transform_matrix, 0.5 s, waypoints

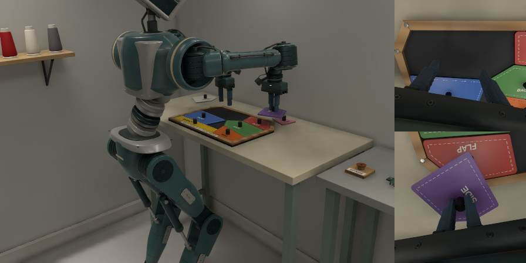R 517 -173 79, 0 0 -100, -3 100 0, 17. L 443 67 79, 0 -1 -100, -23 -97 1, 75. Base. Camera -720 -1245 575, 56 75 -35, 79 -61 -4
right matrix: -0.999 -0.032 0.004 0.517 -0.032 0.999 -0.002 -0.173 -0.004 -0.002 -1.000 0.079; gripper: 0.017
left matrix: 0.972 -0.234 0.004 0.443 -0.233 -0.972 -0.008 0.067 0.006 0.007 -1.000 0.079; gripper: 0.075
base: 0.000 0.000 0.000

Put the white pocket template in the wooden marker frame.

right matrix: -0.826 -0.563 0.001 0.484 -0.563 0.826 0.000 -0.008 -0.001 -0.001 -1.000 0.079; gripper: 0.011
left matrix: 0.990 0.142 0.007 0.510 0.142 -0.990 -0.006 0.227 0.006 0.007 -1.000 0.079
